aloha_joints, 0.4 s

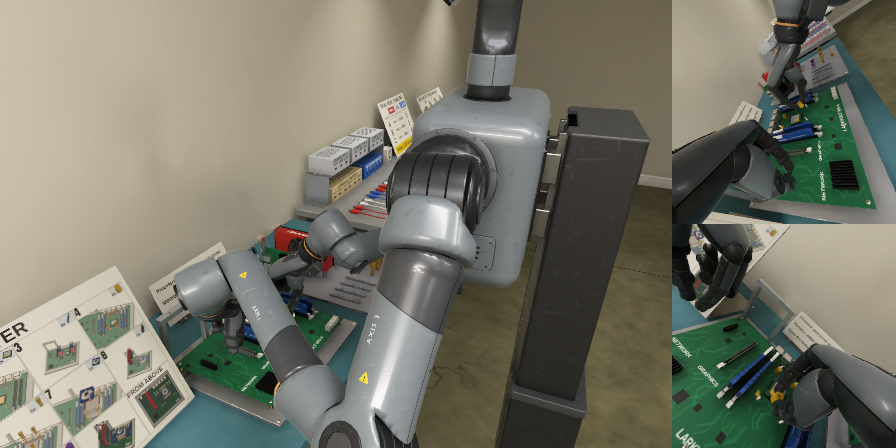R joints 12 28 -62 118 -10 -80 64, 425 -9 92, 1 0 -100, 99 12 1, 0, tips 17 34 123, 24 57 125, 6 45 63, -14 43 56. L joints -4 43 -19 127 56 -69 -27, 433 172 117, 0 0 -100, -46 89 0, 0, tips 17 -36 124, 24 -56 125, 6 -44 75, -13 -40 67. Torso joints 781. Base. Camera -32 741 702, 37 -83 -43, -91 -41 0
[-0.066, 0.751, -0.328, 2.218, 0.982, -1.211, -0.477, 0.00, 0.017, -0.036, 0.124, 0.024, -0.056, 0.125, 0.006, -0.044, 0.075, -0.013, -0.040, 0.067, 0.208, 0.492, -1.087, 2.060, -0.182, -1.399, 1.123, 0.00, 0.017, 0.034, 0.123, 0.024, 0.057, 0.125, 0.006, 0.045, 0.063, -0.014, 0.043, 0.056, 0.781, 0.000, 0.000, 0.000]

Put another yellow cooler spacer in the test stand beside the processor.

[-0.066, 0.751, -0.327, 2.218, 0.983, -1.211, -0.477, 0.00, 0.017, -0.036, 0.124, 0.024, -0.056, 0.125, 0.006, -0.044, 0.076, -0.013, -0.040, 0.067, 0.218, 0.464, -1.108, 1.970, -0.188, -1.317, 1.125, 0.00, 0.019, 0.042, 0.121, 0.023, 0.050, 0.123, 0.006, 0.045, 0.063, -0.013, 0.043, 0.056, 0.781, 0.000, 0.000, 0.000]
